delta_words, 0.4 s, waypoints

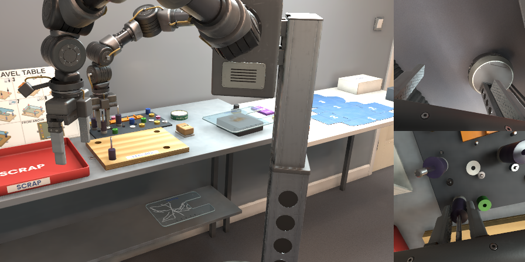R -368 551 1480, 0 100 0, 85 0 53, 24. L -266 351 792, 0 100 0, 16 0 99, 110. Base. Camera 1453, 1 36 93, 100 -2 0

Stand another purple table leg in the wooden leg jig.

R right 19 up 30 near 12 tipaway 0 close 6 L right 0 B500500500
